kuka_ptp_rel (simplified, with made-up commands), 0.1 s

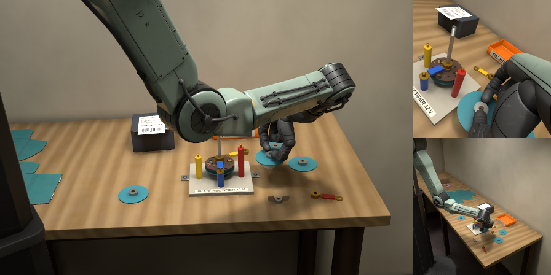R joints 2 18 73 39 -97 -75, 528 118 929, -24 4 -97, 16 99 0, 7, tips 23 38 130, 24 73 130, 8 54 76, -14 52 68. Torso joints 840. Base. Camera -135 -673 1528, 46 76 -47, 84 -54 -5

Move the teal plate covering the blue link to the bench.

PTP_REL {A1 0.83, A2 1.85, A3 -5.41, A4 -0.23, A5 2.28, A6 -2.86}
GRIP(0.0)
